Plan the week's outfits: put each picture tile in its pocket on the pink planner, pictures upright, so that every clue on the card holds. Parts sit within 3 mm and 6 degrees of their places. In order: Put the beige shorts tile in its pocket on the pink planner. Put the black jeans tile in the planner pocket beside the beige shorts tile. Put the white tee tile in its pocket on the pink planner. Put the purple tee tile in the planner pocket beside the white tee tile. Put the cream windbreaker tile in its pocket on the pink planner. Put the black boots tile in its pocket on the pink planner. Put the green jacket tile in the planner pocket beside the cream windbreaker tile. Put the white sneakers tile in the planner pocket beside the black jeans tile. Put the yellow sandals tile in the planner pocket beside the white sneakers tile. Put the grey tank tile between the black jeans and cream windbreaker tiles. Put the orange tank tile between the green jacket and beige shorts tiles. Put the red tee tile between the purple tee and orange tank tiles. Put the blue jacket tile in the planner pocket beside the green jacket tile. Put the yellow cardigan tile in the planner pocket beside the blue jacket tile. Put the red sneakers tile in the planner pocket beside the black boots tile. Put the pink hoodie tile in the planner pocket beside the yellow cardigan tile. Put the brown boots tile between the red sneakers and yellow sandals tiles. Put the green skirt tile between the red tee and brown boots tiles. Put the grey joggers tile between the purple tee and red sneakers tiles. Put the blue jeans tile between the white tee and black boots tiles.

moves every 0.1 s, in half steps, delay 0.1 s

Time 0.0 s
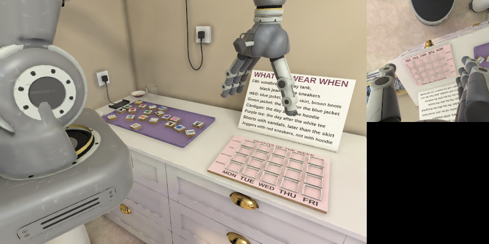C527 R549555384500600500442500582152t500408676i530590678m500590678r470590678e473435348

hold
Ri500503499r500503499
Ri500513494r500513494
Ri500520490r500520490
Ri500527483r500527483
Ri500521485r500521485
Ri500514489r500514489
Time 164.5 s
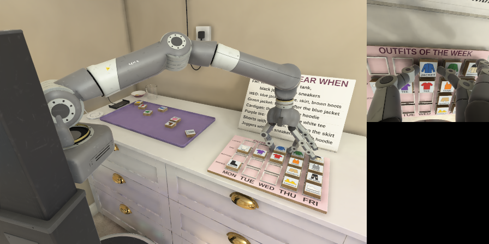C527 R595628433507600497585492448042t500467675i530615664m500533678r470614666e494534438

R498486502r500497503
R492478508500502500500t500495500r500498502
R482472514500504500500i500503498r500505496e481482520
R465470529500508502500i500506495r500508494
R447474545497512503500i500507495r500509493
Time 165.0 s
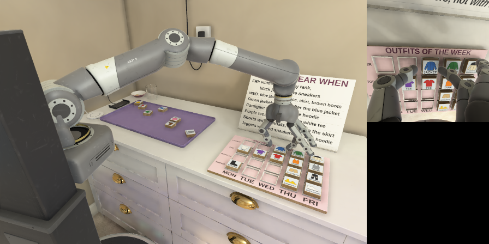C527 R591623436507600497584492446050t500462675i530617663m500536678r470615666e490529442

R428480564497516503500i500506495r500507494
R413486579497518503500t500500501r500505495
R405488583495518503500
R405492583495520505500i500503497
R405498583497520505500i500503497e425492559
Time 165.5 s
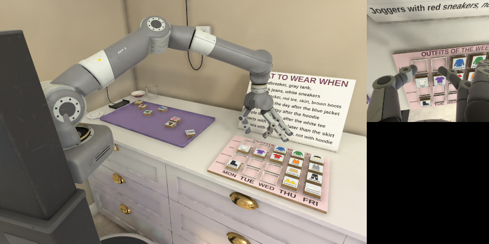C527 R569618455504600494574493433051t500462676i530620661m500536678r470623658e470519458

R406500581497520505500i500503497r500501499
R405500583496520507500
R405500583496520507500i500503497
R406500581497520505500i500503497
R406502581497520505500i500503497
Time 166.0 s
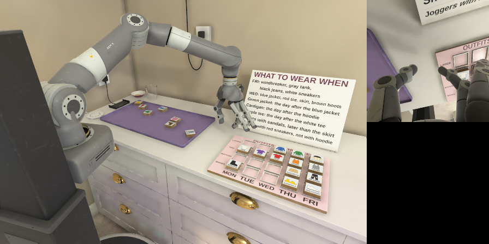C527 R543618477498600491560494420051t500462676i530617663m500536678r470624657e450518471

R405500583499520506500
R408500582499520506500i500505496e436512529
R406500581499520506500i500506495
R406502581499520506500i500505496
R408500580499520506500i500505496
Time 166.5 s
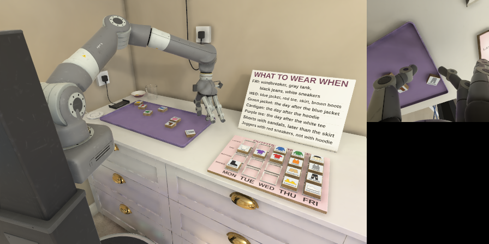C527 R517618500493599490543494410051t500462676i530618663m500536678r470624657e431520478

R408500580499518506500i500505496
R406502581499518506500i500505496
R406500581499520506500
R406500581501520506500
R408500580501520506500i500502498e459522511
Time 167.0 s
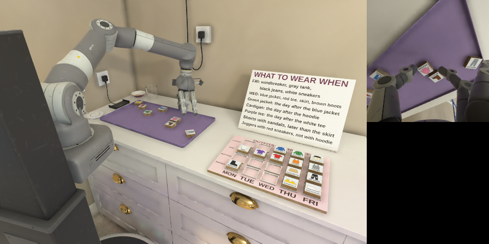C527 R489618525486599491523495403051t500462676i530623659m500536678r470625657e417523481

R408500580501520506500e459524509
R406500581501518506500e463524508
R406500579501518506500
R408500582503520505500
R408502580503520505500
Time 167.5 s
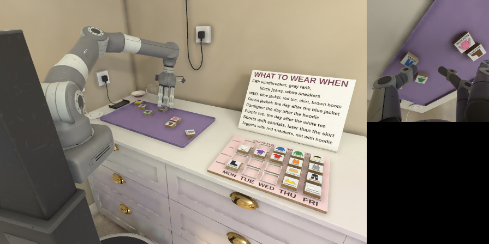C527 R465618545480598493507495400051t500462676i530623659m500536678r470625657e407530484

R406500579503520507500
R406502581503520507500
R408504580503520505500
R411510576503520505500
R415512575503518505500
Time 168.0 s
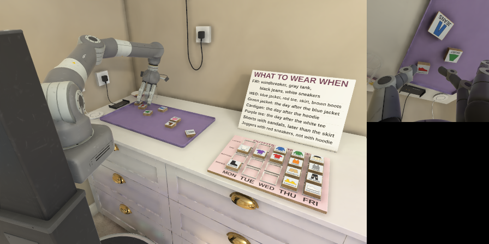C527 R439619567475597499487495401051t500462676i530623659m500536678r470625657e404539485

R431516562503514505500
R448518548503512503500
R469516530503508503500
R484510517503504503500
R496504507504502501500
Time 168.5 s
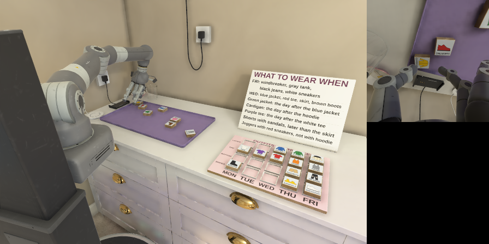C527 R423624580473596502476495403051t500462676i530623659m500536678r470625657e407547487

hold
hold
R502500500
R502502500
R500510500
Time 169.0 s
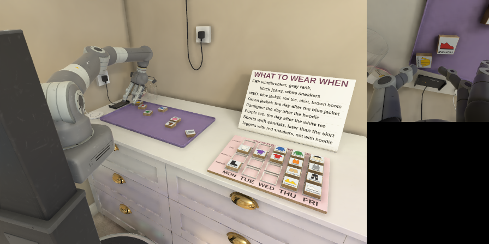C527 R423624581473596503476497403051t500462676i530623659m500536678r470625657e406547487

R498518500
R498518500e494514501
R498512498
R499508494
R498502489
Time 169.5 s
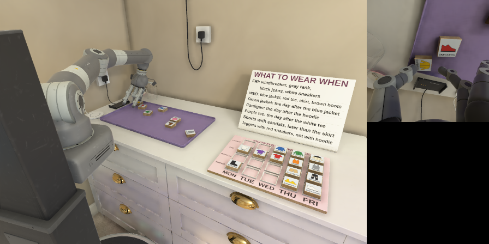C527 R423628580473596503476497403051t500462676i530623659m500536678r470625657e405549487

R496500483
R494500474
R495498478
R496498489
R501494504
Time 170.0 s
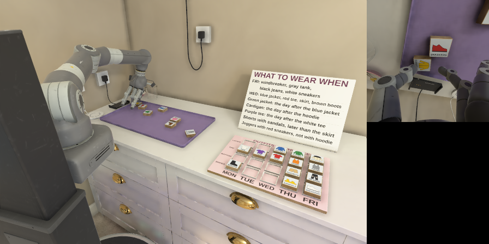C527 R421627576473596504476497403051t500462676i530623659m500536678r470625657e397545486

R503486513
R506486518
R507488516
R502494509
hold
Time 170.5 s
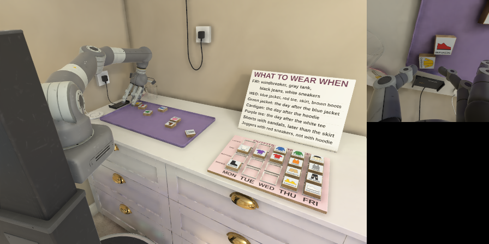C527 R422624579473596503476496403051t500462676i530623659m500536678r470625657e403546487

hold
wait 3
R502500500
hold
hold
hold
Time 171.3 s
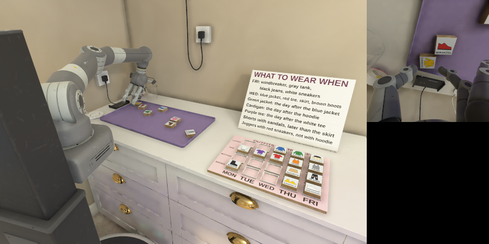C527 R422625579473596503476497403051t500462676i530623659m500536678r470625657e403546487

R502510500500498500500
R502520500
R502524498
R502520498
R500514500
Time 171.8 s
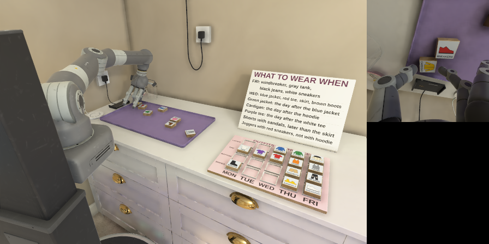C527 R423630579473596503477497403051t500462676i530623659m500536678r470625657e404549487

R500510500
hold
R500502500
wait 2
Rt500505500i500502498m500495500
Rt500506500m500494500
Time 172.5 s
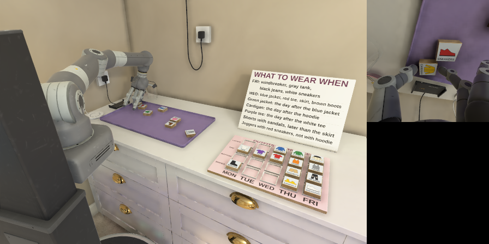C527 R423630579473596503477497403051t500462676i530623659m500536678r470625657e404549487

hold
Rt500506500m500494500
Rt500502499m500497499
Rt500502499i500500499m500496499r500497503
R500498500i500499501r500496504
R500490500r500495504
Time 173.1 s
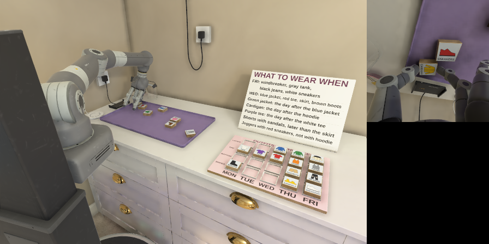C527 R423630579473596503477497403041t500467676i530619662m500531678r470623659e404549487

R502482498500498500500i500501499r500494505
R508472492500494500500
R520466484500490500500
R536464469500478502500i500498501r500498502
R555470455500466500500i500497502
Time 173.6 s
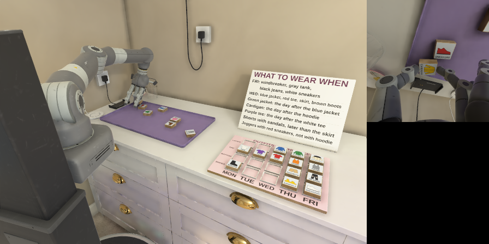C527 R427623575472596501486497401041t500467676i530619662m500531678r470617664e404544486

R578476438500456500500i500496503e519470496
R591480424498446500500r500501499e530472496
R598486418498442500500e536470496
R598492418498440500500
R599496416498440500500r500499500
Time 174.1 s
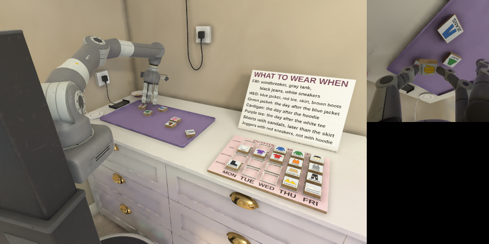C527 R449619558475596490530498405041t500467676i530616664m500531678r470617663e411534485

R599498416498440500500
R599498416498440500500
R598500418496442499500
R599500416496442499500e529478490
R599500416498440498500e523476491
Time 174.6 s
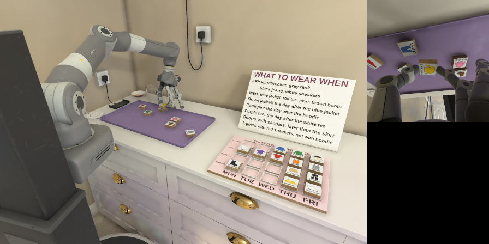C527 R478618532485596476580498440041t500467676i530615664m500531678r470616664e420526482

R599502416498440498500
R597506417498442500500
R594514419498442500500
R589518422500446498500
R574522437500456498500
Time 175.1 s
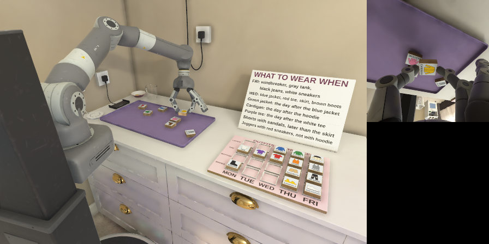C527 R505621510500596472600498491041t500467676i530615664m500531678r470616664e429518478

R557526449498466498500
R536528469498478498500
R520524484500488498500
R508520494
R502518498
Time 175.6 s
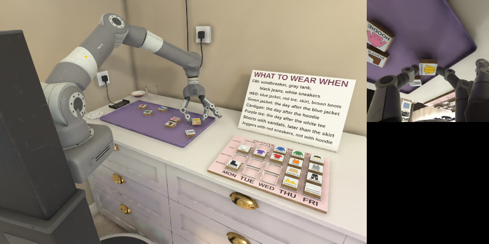C527 R514627502505596473599497510041t500467676i530615664m500531678r470616664e433518477

R500514500
R500508500
R500504500
hold
hold
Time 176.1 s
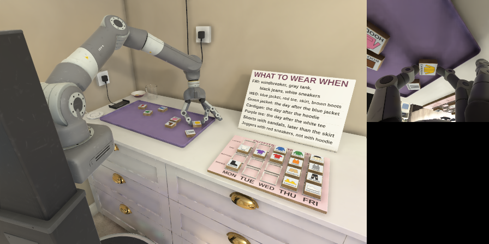C527 R514630502506596473599497510041t500467676i530615664m500531678r470616664e433520477

hold
R500500500t500501500m500498500
Rt500501500m500499500
Rt500498500m500502500
R500498500t500497500m500503500
R500492500t500495500m500504500
R500486500i500502498m500504500r500502499
R500478498502506500500i500505496r500505496e494494499
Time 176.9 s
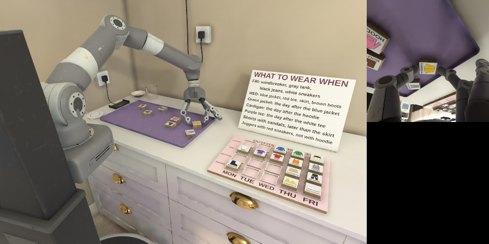C527 R514628502506596473600497509050t500462676i530616664m500536679r470617663e433519477

R500472498502514500500t500499500i500507494r500506495e497492497
R500468500504528499500i500506495r500506495e503490495
R502466498508542500500i500505496e508490494
R503472497511558498500r500503498e508492494
R503478497511570496500e507494495
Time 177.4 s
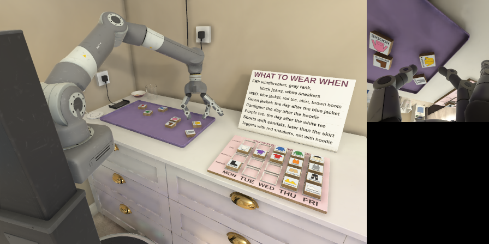C527 R514620501498598479595496470051t500462676i530625657m500537679r470625657e433516476

R500486498511574496500e500500500
R500490498512574494500
R500498498512574490500
R499502496510574490500
R498508498507572489500
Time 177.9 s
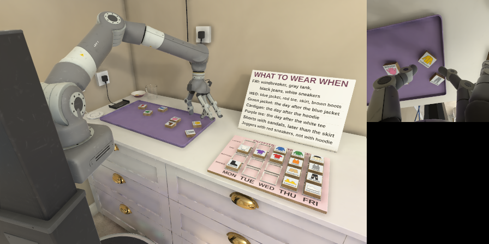C527 R514619501494600492557497418051t500462676i530625657m500537679r470625657e430517477

R500512498505568489500
R498516500504556491500
R498516498502544492500e472530516
R500516498501528494500
R500512502501514496500
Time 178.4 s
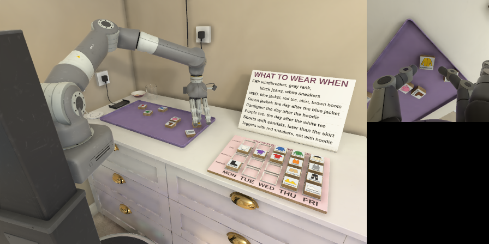C527 R514623501500600497512497401051t500462676i530625657m500537679r470625657e423523481

hold
hold
hold
R500512500
R500524500
R500530500
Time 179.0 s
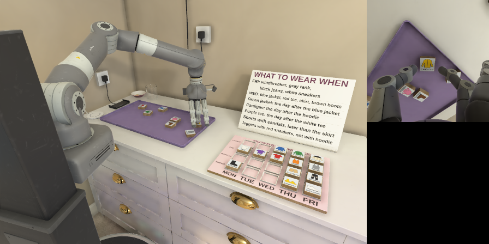C527 R514625501500600497509497400051t500462676i530625657m500537679r470625657e423525481

R500526500
R500518500
R500510500
R500504498
hold
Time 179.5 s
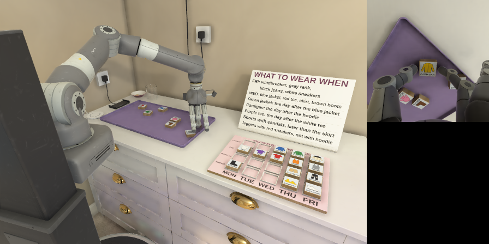C527 R514630501500600497509497401051t500462676i530625657m500537679r470625657e423528482

R500500500
hold
Rt500505500m500495500
Rm500494500
Rt500505500m500494500
Rt500505500m500494500
Rt500502500m500498499
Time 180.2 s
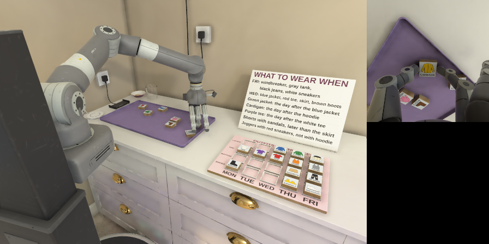C527 R514630501500600497509497401041t500466676i530625657m500531679r470625657e423528482

Rt500502499i500498502m500496498r500499501
Ri500495504r500497503
R500492500i500495504m500496499r500496503
R502482498i500496504r500496503
R508472492500498500500i500496503r500497502
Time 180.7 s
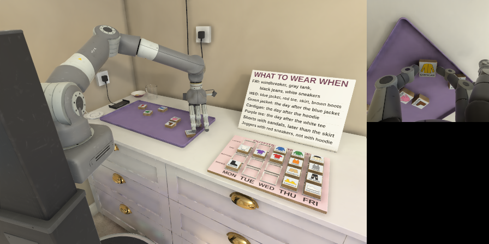C527 R515628501501600497510497401041t500466676i530620661m500531678r470620661e423527482

R518466484500494500500r500496503
R536466469500486500500
R553470455500480502500
R574474437498472502500
R587480423498466500500
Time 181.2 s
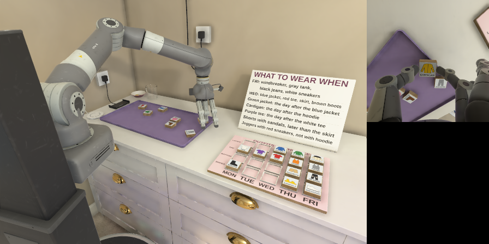C527 R526620490501600496525496403041t500466676i530616664m500531678r470617663e434520477

R593486416500464500500e581486469
R593492414500464500500
R595496417500462498500
R595498417500462498500
R593500416500464498500
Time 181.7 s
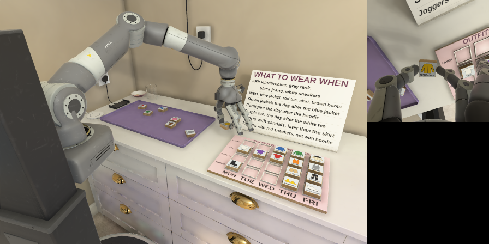C527 R552618467502600496558496419041t500466676i530616664m500531678r470617663e458517466

R592504418498464498500
R590508420498464498500
R585512423500468498500e575524447
R572514434500474498500e562526454
R556516451500478498500e548524462
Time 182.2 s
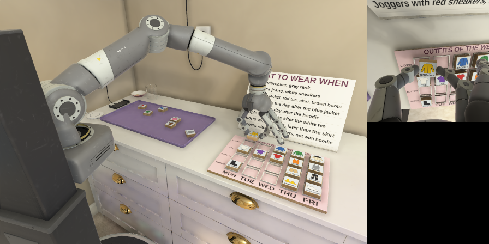C527 R578621445504600497582495443041t500466676i530616664m500531678r470617663e479522452

R533512471500486498500
R518510486500494498500
R507504495500498498500
hold
hold
